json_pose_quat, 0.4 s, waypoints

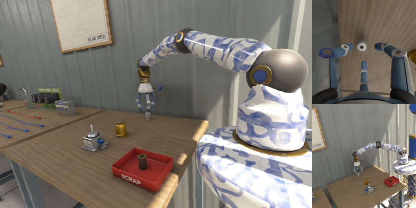R 616 -288 932, -1 1 -100, 31 95 1, 59, tips 0 -38 147, 32 19 147, -33 19 147. Base. Camera 131 444 1171, 48 -84 -25, -87 -48 -8
{"arm": {"position": [0.616, -0.288, 0.932], "rotation": [0.003, -0.157, -0.988, -0.003], "gripper": 0.059, "thumb": [0.000, -0.038, 0.147], "index": [0.032, 0.019, 0.147], "middle": [-0.033, 0.019, 0.147]}, "base": [0.000, 0.000, 0.000]}

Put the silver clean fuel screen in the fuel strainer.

{"arm": {"position": [0.619, -0.290, 0.924], "rotation": [0.001, -0.159, -0.987, -0.003]}}
